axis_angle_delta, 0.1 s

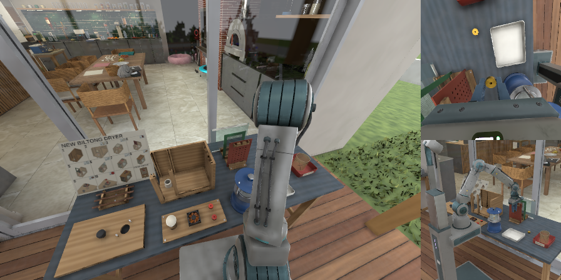R 469 -240 205, 1 -1 -100, -100 -1 -1, 24. Base. Camera 7 135 758, 75 -14 -65, -18 -98 0

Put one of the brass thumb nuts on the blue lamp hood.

position: -3.1 4.5 3.8; rotation: 0.01 0.03 1.00 16.0; gripper: 0.0
base: 0.0 0.0 0.0
